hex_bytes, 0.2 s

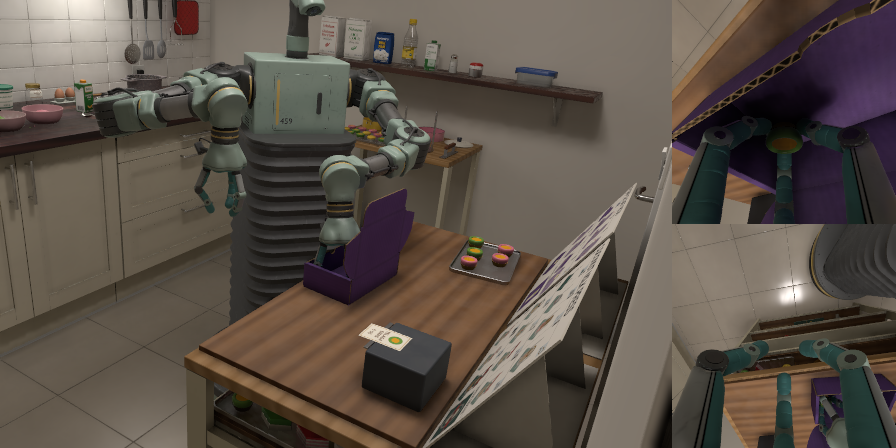R -214 463 1234, 0 100 0, 95 0 32, 42, tips 0 -29 147, 25 14 147, -25 15 147. L 61 599 1166, 10 96 -25, 62 13 78, 35, tips 0 25 146, 22 -12 146, -23 -13 146. Base. Camera 1454, 3 37 93, 100 -8 0

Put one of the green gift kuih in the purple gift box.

800800800800800800B52800800800800800800800800800800800800800800800BE980083480D8287E680D7CC7D980D800800800
